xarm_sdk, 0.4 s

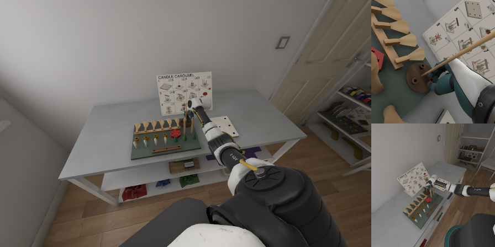R 589 -470 38, 0 0 -100, 100 9 0, 7, tips 15 36 124, 24 59 125, 6 56 125, -10 40 63, -21 39 58. Base. Head -36 45. Camera 72 -53 683, 56 -41 -72, -59 -81 1
arm.set_servo_cartesian([588.5, -470.0, 38.4, -179.8, -0.1, 95.0])
arm.set_gripper_position(59)
arm.move_thumb(15.4, 35.9, 123.7)
arm.move_index(23.7, 58.9, 124.9)
arm.move_middle(6.2, 56.3, 124.9)
arm.move_ring(-10.0, 40.2, 63.4)
arm.move_little(-21.0, 39.2, 57.5)
base.move(0.0, 0.0, 0.0)
head.move(-35.9, 44.6)

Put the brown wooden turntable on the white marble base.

arm.set_servo_cartesian([587.5, -471.5, 60.6, -180.4, -2.2, 95.1])
arm.set_gripper_position(0)
arm.move_thumb(16.8, 49.0, 119.7)
arm.move_index(22.0, 52.1, 123.0)
arm.move_middle(6.3, 50.4, 121.9)
arm.move_ring(-9.9, 40.2, 58.8)
arm.move_little(-20.0, 39.2, 54.5)
base.move(0.1, 0.1, 0.0)
